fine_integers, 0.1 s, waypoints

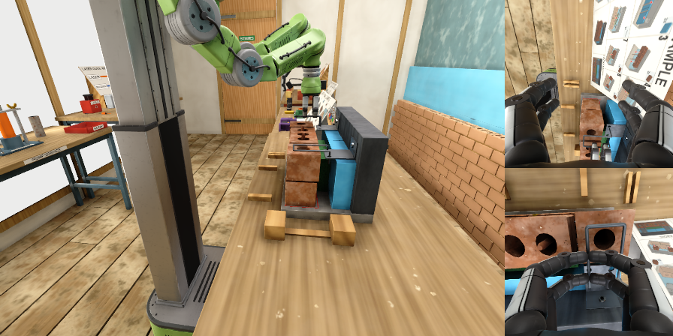R 422 178 965, 2 4 -100, 2 100 4, 0, tips 18 -8 130, 18 7 131, -18 7 131, -18 -8 130. L 371 442 1050, 0 0 -100, 100 3 0, 98, tips 18 57 146, 18 -57 146, -18 -56 147, -18 57 146. Base. Camera 366 -772 1167, -16 90 -40, 99 16 -3
42194,17809,96451,297,31258,667,0,1802,-790,13018,1842,674,13077,-1842,731,13086,-1842,-769,13038,37133,44226,104986,-21815,-22553,25,9835,1835,5744,14639,1842,-5691,14635,-1842,-5617,14703,-1842,5726,14633,0,0,0

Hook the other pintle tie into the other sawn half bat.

42245,17809,96139,349,31201,666,0,1802,-387,12811,1842,-401,12214,-1842,-459,12290,-1842,246,12472,37127,44121,105038,-21814,-22552,18,9830,1835,5731,14642,1842,-5641,14722,-1842,-5648,14699,-1842,5742,14646,-32,11,2
